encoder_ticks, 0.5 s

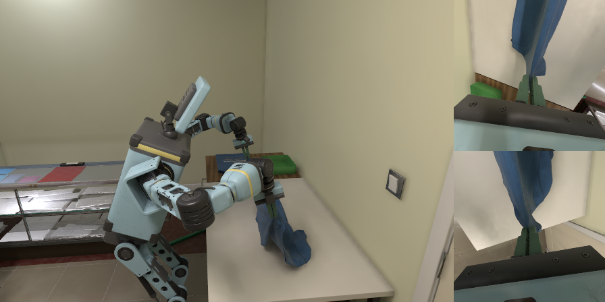R joints 134 65 -100 112 -89 85 -44, 497 -337 265, 26 1 -96, 96 1 26, 4. L joints 126 58 -90 115 88 -88 -33, 496 279 264, 27 0 -96, -96 -1 -27, 5. Torso joints 440. Base. Camera 242 -1270 875, 8 94 -34, 100 -9 -1
3570,2787,915,3320,1035,3011,1545,4,3480,2710,1023,3352,3048,1043,1676,5,440,0,0,2048

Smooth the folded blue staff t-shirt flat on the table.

3606,2720,954,3203,1025,3018,1497,1,3526,2650,1059,3228,3037,1026,1611,7,440,0,0,2048
